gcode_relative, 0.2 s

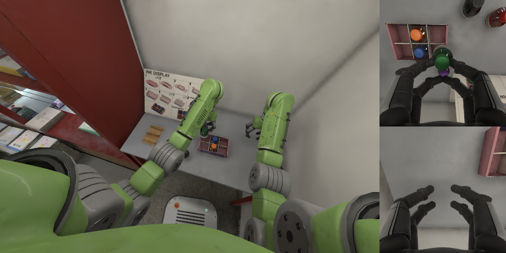R 515 -301 110, 0 0 -100, 14 99 0, 31, tips 18 -23 147, 18 23 147, -18 23 146, -18 -23 146. L 511 -24 145, 0 1 -100, 14 99 1, 22, tips 19 17 147, 18 -21 147, -18 -6 143, -18 6 143. Base. Camera 105 8 727, 56 8 -82, 13 -99 0

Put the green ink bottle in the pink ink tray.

T1 G91 G1 X0.3 Y-0.2 Z-0.2 A0.0 B0.0 C0.0 S30.7
T2 G91 G1 X-15.9 Y-47.4 Z3.7 A0.0 B0.0 C0.0 S7.5
